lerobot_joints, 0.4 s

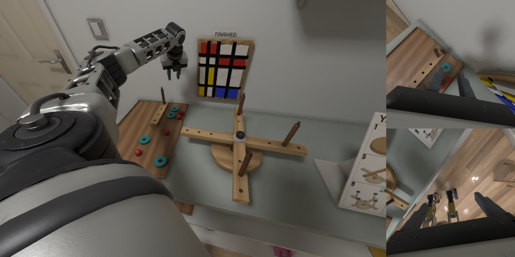R joints 115 50 -92 117 -68 97 -112, 363 -178 269, 0 0 -100, 0 -100 0, 110. L joints 88 72 -75 64 61 -88 -122, 471 650 216, 16 42 -89, 93 -36 0, 34. Torso joints 393. Base. Head 49 41. Camera 95 64 474, 49 57 -66, 76 -65 0
{"right_j1.pos": 114.7, "right_j2.pos": 49.6, "right_j3.pos": -92.2, "right_j4.pos": 116.6, "right_j5.pos": -68.2, "right_j6.pos": 97.4, "right_j7.pos": -111.8, "right_grip.pos": 100, "left_j1.pos": 88.2, "left_j2.pos": 71.8, "left_j3.pos": -75.3, "left_j4.pos": 63.6, "left_j5.pos": 60.7, "left_j6.pos": -87.5, "left_j7.pos": -121.6, "left_grip.pos": 31, "t1.pos": 392.9, "forward.pos": 0.0, "left.pos": 0.0, "turn_left.pos": 0.0, "pan.pos": 49.2, "tilt.pos": 41.3}

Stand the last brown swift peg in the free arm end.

{"right_j1.pos": 114.6, "right_j2.pos": 49.6, "right_j3.pos": -92.3, "right_j4.pos": 116.7, "right_j5.pos": -68.3, "right_j6.pos": 97.3, "right_j7.pos": -111.8, "right_grip.pos": 100, "left_j1.pos": 85.7, "left_j2.pos": 72.7, "left_j3.pos": -77.7, "left_j4.pos": 50.5, "left_j5.pos": 61.9, "left_j6.pos": -77.9, "left_j7.pos": -127.5, "left_grip.pos": 31, "t1.pos": 393.3, "forward.pos": 0.0, "left.pos": 0.0, "turn_left.pos": 0.0, "pan.pos": 49.2, "tilt.pos": 41.3}
